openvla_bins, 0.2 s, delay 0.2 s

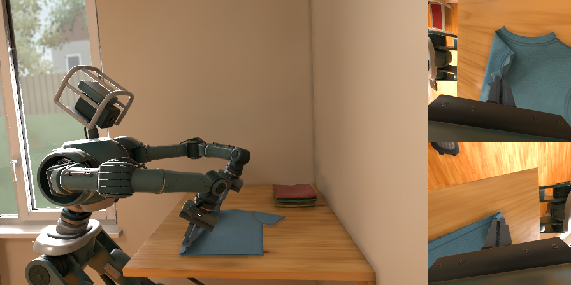R -83 310 996, -40 90 17, -90 -42 9, 4. L 20 241 1304, -41 90 16, 90 42 -8, 4. Base. Camera 451, -6 -99 -11

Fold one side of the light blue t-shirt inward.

129 131 128 129 127 134 15 131 136 128 129 127 135 12 128 128 128
